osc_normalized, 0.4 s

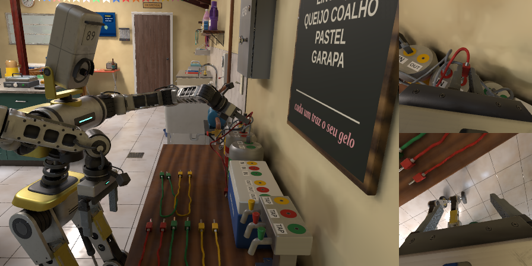R 344 -291 102, 0 0 -100, 0 -100 0, 110. L 636 322 249, 71 44 -55, 53 -85 0, 17. Base. Camera 768 -912 553, -24 93 -28, 97 26 2

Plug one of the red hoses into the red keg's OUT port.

[0.000, 0.000, 0.000, 0.000, 0.000, 0.000, -1.00, -0.021, -0.012, -0.022, 0.141, -0.238, -0.012, 1.00, 0.000, 0.000, 0.000]
